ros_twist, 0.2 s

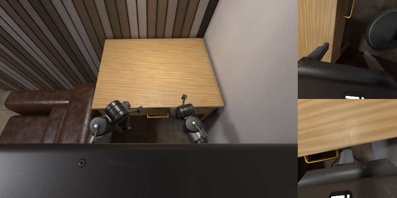R 447 -177 780, 39 3 -92, 2 -100 -3, 0. L 368 113 892, 27 -7 -96, -96 -2 -27, 110. Base. Head 0 62. Camera 113 0 1578, 47 0 -88, 0 -100 0

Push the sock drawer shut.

right_twist: {linear: {x: -0.047, y: -0.005, z: 0.013}, angular: {x: 0.00, y: -0.03, z: 0.00}}
right_gripper: {position: 0.015}
left_twist: {linear: {x: -0.028, y: 0.006, z: -0.005}, angular: {x: -0.09, y: -0.09, z: 0.00}}
left_gripper: {position: 0.110}
cmd_vel: {linear: {x: 0.000, y: 0.000}, angular: {z: 0.00}}
head: {pan: 0.00, tilt: 0.00}
